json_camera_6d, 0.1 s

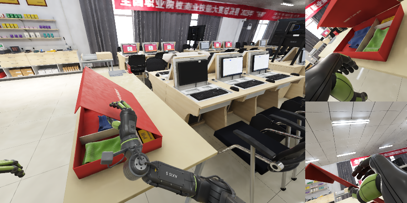R -161 35 457, -76 -30 57, 41 -91 8, 24, tips 15 27 124, 21 66 125, 4 67 125, -13 67 121, -27 69 109. L -438 256 350, 5 71 70, -27 68 -68, 59, tips 15 -10 125, 21 -84 126, 4 -84 125, -12 -85 121, -27 -87 109. Base. Head -9 30. Camera 550, 0 -87 -50
{"right": {"position": [-0.161, 0.035, 0.457], "rotation": [-0.496, -0.301, -0.815, 0.414, -0.906, 0.083], "gripper": 0.024, "thumb": [0.015, 0.027, 0.124], "index": [0.021, 0.066, 0.125], "middle": [0.004, 0.067, 0.125], "ring": [-0.013, 0.067, 0.121], "little": [-0.027, 0.069, 0.109]}, "left": {"position": [-0.438, 0.256, 0.350], "rotation": [0.961, 0.154, -0.231, -0.272, 0.684, -0.677], "gripper": 0.059, "thumb": [0.015, -0.010, 0.125], "index": [0.021, -0.084, 0.126], "middle": [0.004, -0.084, 0.125], "ring": [-0.012, -0.085, 0.121], "little": [-0.027, -0.087, 0.109]}, "base": [0.000, 0.000, 0.000], "head": [-0.151, 0.521]}

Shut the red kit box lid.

{"right": {"position": [-0.174, 0.053, 0.460], "rotation": [-0.536, -0.239, -0.810, 0.355, -0.934, 0.040], "gripper": 0.023, "thumb": [0.015, 0.028, 0.124], "index": [0.021, 0.067, 0.125], "middle": [0.004, 0.067, 0.125], "ring": [-0.013, 0.067, 0.121], "little": [-0.027, 0.069, 0.109]}, "left": {"position": [-0.437, 0.256, 0.350], "rotation": [0.961, 0.153, -0.231, -0.272, 0.684, -0.677], "gripper": 0.060, "thumb": [0.015, -0.009, 0.125], "index": [0.021, -0.083, 0.126], "middle": [0.004, -0.084, 0.125], "ring": [-0.012, -0.086, 0.121], "little": [-0.027, -0.088, 0.109]}, "base": [0.000, 0.000, 0.000], "head": [-0.152, 0.524]}
